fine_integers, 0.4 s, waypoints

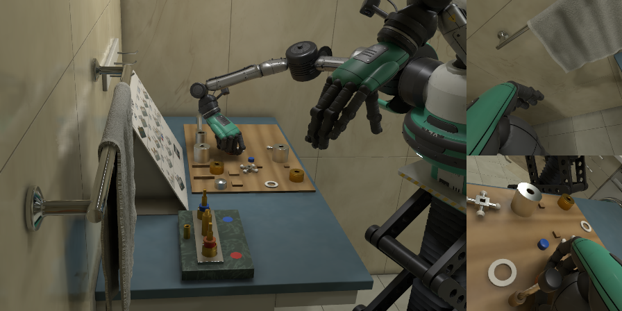R 346 -575 17, -10 -4 -99, -41 91 0, 11, tips 18 28 106, 18 64 109, 6 44 64, -10 41 58, -21 40 52. L 561 206 402, 0 0 -100, -100 0 0, 96, tips 15 12 123, 21 -106 124, 4 -106 125, -13 -107 122, -28 -104 102. Base. Camera 1053 780 669, -43 -81 -39, -89 45 5
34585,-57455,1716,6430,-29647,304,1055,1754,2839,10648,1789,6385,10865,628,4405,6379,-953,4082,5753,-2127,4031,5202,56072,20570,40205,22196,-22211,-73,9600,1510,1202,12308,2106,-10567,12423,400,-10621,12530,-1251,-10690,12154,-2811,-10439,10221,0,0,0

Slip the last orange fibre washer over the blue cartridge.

38679,-51380,4963,4724,-29968,248,0,1709,3006,10478,1880,5815,10607,627,4495,6316,-1030,4246,5578,-2123,4118,5093,56070,20586,40211,22215,-22211,-6,9600,1510,1202,12308,2106,-10567,12423,400,-10621,12529,-1251,-10690,12154,-2811,-10439,10221,9,21,4
